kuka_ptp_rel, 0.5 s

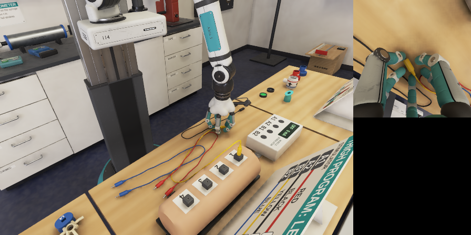R joints -31 65 98 4 17 117, 486 260 16, 0 2 -100, 0 -100 -2, 43, tips 0 -35 147, 22 -7 147, 16 22 148, -16 22 148, -22 -7 148. Torso joints 861. Base. Camera 1012 -244 581, -71 40 -58, 52 85 -6

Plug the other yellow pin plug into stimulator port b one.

PTP_REL {A1 -0.01, A2 0.02, A3 -0.04, A4 -0.10, A5 0.03, A6 0.11}
GRIP(39.0)
SET_thumb({thumb_x 0.0, thumb_y -6.2, thumb_z -2.5})
SET_index({index_x -7.2, index_y 2.4, index_z 0.2})
SET_middle({middle_x -5.9, middle_y -6.2, middle_z -0.8})
SET_ring({ring_x 1.0, ring_y -0.7, ring_z -0.1})
SET_little({little_x 6.0, little_y 2.7, little_z 0.1})
